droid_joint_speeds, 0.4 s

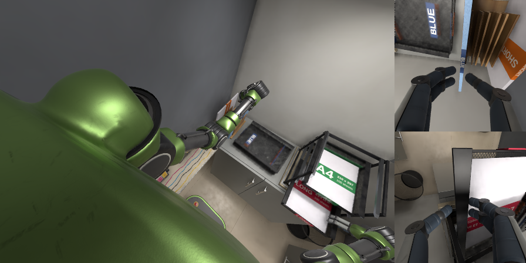R joints 33 26 58 -9 -63 -123, 586 -501 74, 19 36 -91, -15 93 34, 29, tips 0 -24 145, 12 23 146, -12 22 146. L joints -2 41 65 -36 -89 -82, 778 253 276, 37 -8 -93, -4 99 -10, 17, tips 0 18 145, 12 -16 146, -12 -16 146. Torso joints 750. Base. Camera 86 48 942, 39 38 -84, 70 -72 0

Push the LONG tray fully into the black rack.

[0.06, -0.12, 0.37, 0.04, -0.24, -0.10, 0.77, 0.000, 0.000, 0.000, 0.000, 0.000, 0.000, 0.000, 0.000, 0.000, 0.00, 0.00, 0.00, 0.00, 0.00, 0.00, 0.86, 0.000, 0.000, 0.000, 0.000, 0.000, 0.000, 0.000, 0.000, 0.000, 0.000, 0.000, 0.000, 0.000]
